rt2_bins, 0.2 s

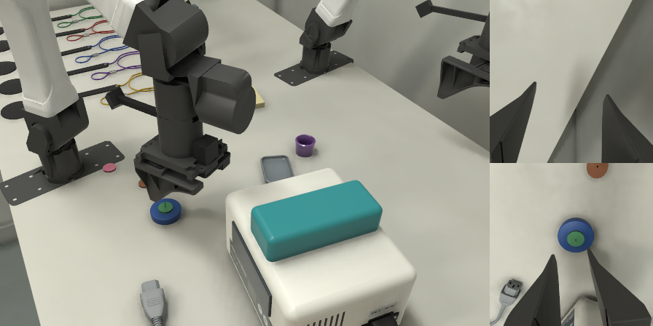R 259 -221 59, 3 -4 -100, -34 94 -5, 35. L 396 294 109, -1 -3 -100, 0 100 -3, 75. Camera 747 -457 536, -60 49 -63, 62 78 1

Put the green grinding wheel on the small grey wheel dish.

0 127 130 118 131 133 128 136 128 128 128 128 128 128 0
